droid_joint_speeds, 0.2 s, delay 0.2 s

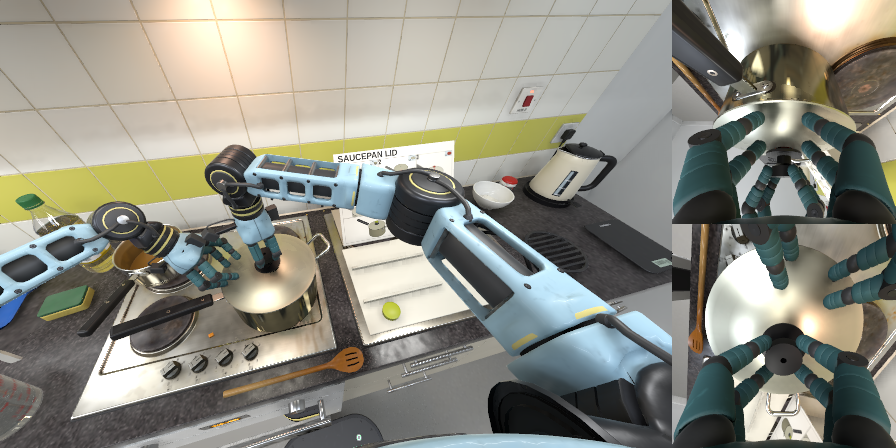R joints 89 1 -85 69 -93 94 -131, 485 56 197, -1 0 -100, 95 32 -1, 24, tips 19 -20 131, 19 20 131, -19 19 131, -19 -19 131. L joints 83 56 -90 97 -65 64 31, 487 146 166, -2 -57 -82, 100 -4 0, 37, tips 18 26 130, 19 -28 130, -19 -28 131, -19 28 131. Torso joints 816. Base. Camera 129 -21 617, 68 -19 -70, -26 -97 0

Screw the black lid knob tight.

[-0.01, 0.00, 0.03, -0.01, -0.02, 0.01, 2.12, 1.00, 0.001, 0.060, -0.036, 0.000, -0.077, -0.067, 0.000, -0.075, -0.063, 0.000, 0.080, -0.063, 0.00, 0.00, 0.00, 0.01, 0.00, 0.00, 0.00, 0.63, 0.000, 0.000, 0.000, 0.000, 0.000, 0.000, 0.000, 0.000, 0.000, 0.000, 0.000, 0.000, 0.000, 0.000, 0.000, 0.00]
